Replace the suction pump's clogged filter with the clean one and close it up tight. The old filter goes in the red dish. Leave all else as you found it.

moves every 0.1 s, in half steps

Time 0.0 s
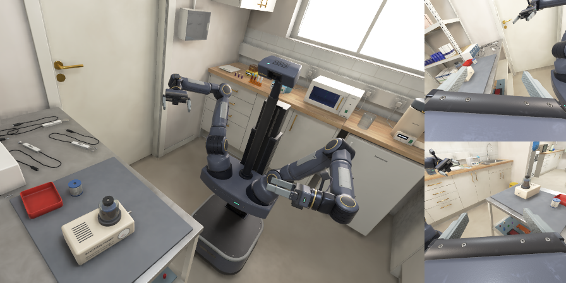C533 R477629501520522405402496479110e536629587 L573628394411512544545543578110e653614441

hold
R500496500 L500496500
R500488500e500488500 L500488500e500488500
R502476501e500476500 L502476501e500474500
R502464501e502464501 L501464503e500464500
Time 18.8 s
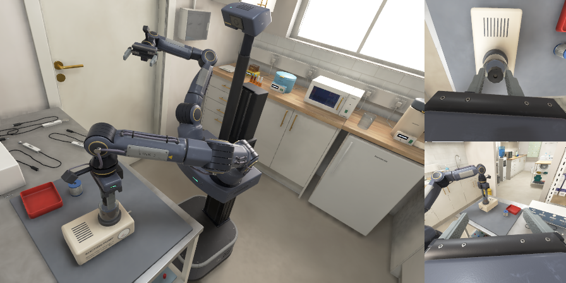C533 R426583514495522403400496505110e505584582 L445648368500600500432500573040e521600384

hold
hold
hold
hold
L504498501500498500500
L504498501500470500500
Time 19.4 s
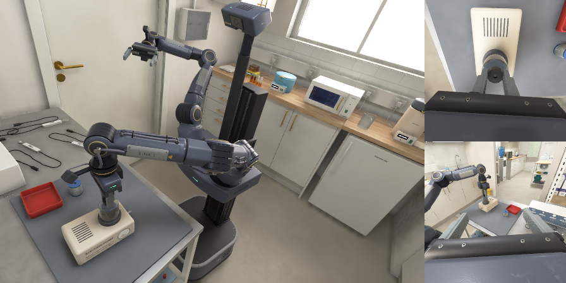C533 R426583514495522403400496505110e505584582 L445648368500600500431500573029e521600384

L502498501500426500500
L502498501500398500500
L502498501502388501500e498494506
L502498501502386501500
L501498503500386500500
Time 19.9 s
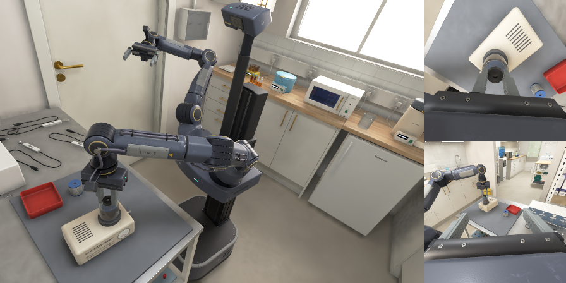C533 R426583514495522403400496505110e505584582 L445648368500600500400500504029e521597386

L501498503499386502500
L501498503499388502500
L499498502499386502500e498492506
L500498500499390502500
L500498500499386502500
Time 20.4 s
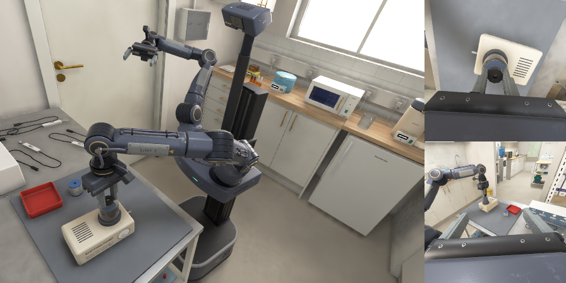C533 R426583514495522403400496505110e505584582 L445648368500600500455500411029e520594388

L500498500499386502500
L500498500499388502500
L498498499499388502500
L498498499499386502500e497492510
L499498497497388501500
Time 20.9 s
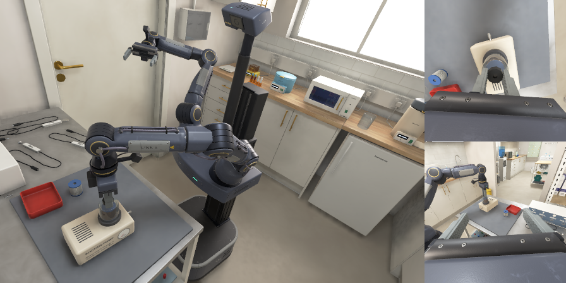C533 R426583514495522403400496505110e505584582 L445648369500600500555500417029e520591392

L499498497497386501500
L501498498497388501500
L501498498497388501500
L501498498498386499500e494494511
L501498498498388499500
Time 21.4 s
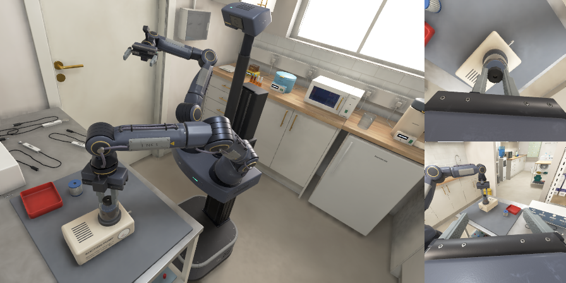C533 R426583514495522403400496505110e505584582 L445648369500600500600500506029e519588395

L501498498498386499500
L501498498498388499500
L503498499498386499500
L503498499500388500500
L503498499500388500500
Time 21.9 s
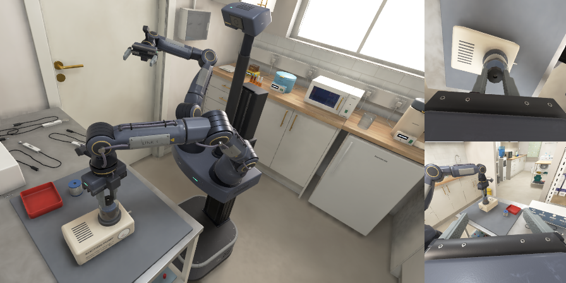C533 R426583514495522403400496505110e505584582 L445648369500600500544500590029e517586399

L503498499500416500500e494500506
L503498499500460500500
hold
hold
L504498499500500500511
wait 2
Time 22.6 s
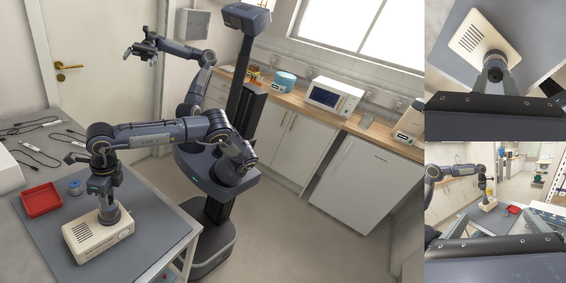C533 R426583514495522403400496505110e505584582 L445648368500600500508500600029e516586400

hold
hold
hold
hold
L502500501500530500500
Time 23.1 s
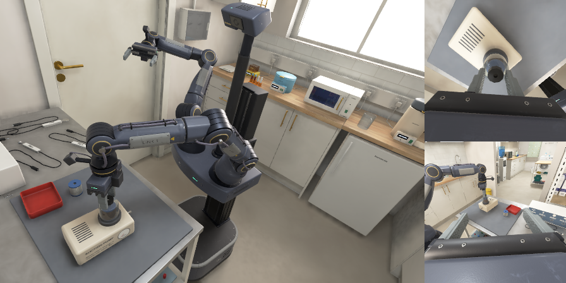C533 R426583514495522403400496505110e505584582 L445648368500600500510500599040e517585400

L502500501500574500500
L502498501500602500500
L502498501500610500500
L502498501500612500500
L504500501500612500500e506510481
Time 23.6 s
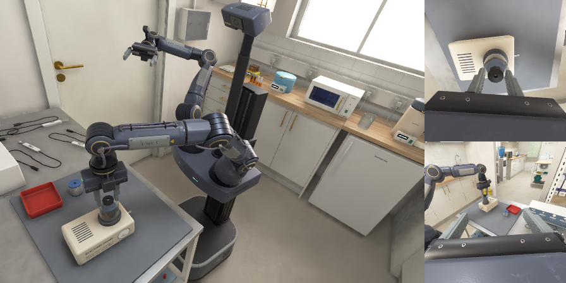C533 R426583514495522403400496505110e505584582 L445648368500600500587500549040e517587398

L502498501500616500500
L503498499500614500500
L502498501500612500500
L504500501500610500500
L502500501500612500500
